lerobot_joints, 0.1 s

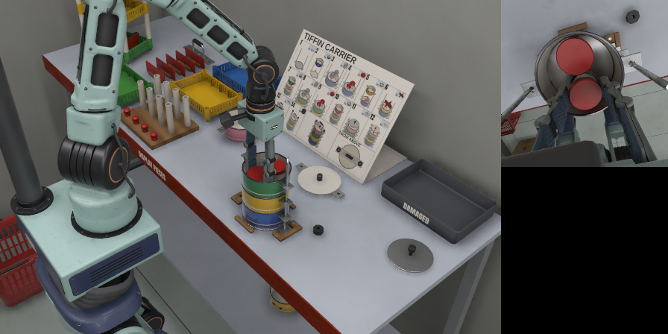R joints -33 17 -49 126 19 45 -29, 392 -70 162, 0 1 -100, 0 -100 -1, 50. Torso joints 405. Base. Camera -271 -872 1011, 48 61 -63, 78 -62 0
{"j1.pos": -32.9, "j2.pos": 16.9, "j3.pos": -49.5, "j4.pos": 125.6, "j5.pos": 19.2, "j6.pos": 44.9, "j7.pos": -29.1, "grip.pos": 36, "t1.pos": 404.5, "forward.pos": 0.0, "left.pos": 0.0, "turn_left.pos": 0.0}

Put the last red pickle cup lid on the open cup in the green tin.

{"j1.pos": -31.5, "j2.pos": 18.4, "j3.pos": -48.3, "j4.pos": 125.8, "j5.pos": 20.9, "j6.pos": 43.8, "j7.pos": -30.6, "grip.pos": 29, "t1.pos": 404.4, "forward.pos": 0.1, "left.pos": 0.0, "turn_left.pos": 0.0}
